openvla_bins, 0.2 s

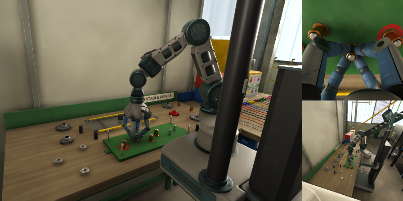R -71 157 842, -7 95 29, -98 -12 15, 14, tips 0 -18 155, 17 0 155, 0 15 155, -17 0 155. Base. Camera 443, 6 -95 -30

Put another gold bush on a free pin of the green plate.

128 128 128 128 128 128 0 128 127 129 130 128 129 128 130 130 126 128 129 128 128 128
